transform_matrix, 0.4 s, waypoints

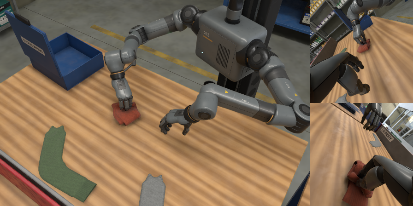R 570 -91 39, 0 -1 -100, 29 96 -1, 2, tips 16 36 124, 24 54 126, 6 56 126, -13 48 121. L 523 197 114, -1 0 -100, -45 89 0, 50, tips 17 -14 123, 27 -80 125, 6 -80 124, -16 -80 121. Base. Camera 1040 746 1045, -41 -55 -72, -80 60 -1
right matrix: -0.956 0.293 -0.001 0.570 0.293 0.956 -0.007 -0.091 -0.001 -0.008 -1.000 0.039; gripper: 0.002; thumb: 0.016 0.036 0.124; index: 0.024 0.054 0.126; middle: 0.006 0.056 0.126; ring: -0.013 0.048 0.121
left matrix: -0.892 -0.451 -0.009 0.523 -0.451 0.892 -0.002 0.197 0.009 0.003 -1.000 0.114; gripper: 0.050; thumb: 0.017 -0.014 0.123; index: 0.027 -0.080 0.125; middle: 0.006 -0.080 0.124; ring: -0.016 -0.080 0.121
base: 0.000 0.000 0.000

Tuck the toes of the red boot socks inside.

right matrix: -0.978 0.208 -0.003 0.576 0.208 0.978 -0.011 -0.119 0.000 -0.012 -1.000 0.046; gripper: 0.000; thumb: 0.023 0.078 0.102; index: 0.022 0.028 0.113; middle: 0.006 0.041 0.118; ring: -0.012 0.048 0.121
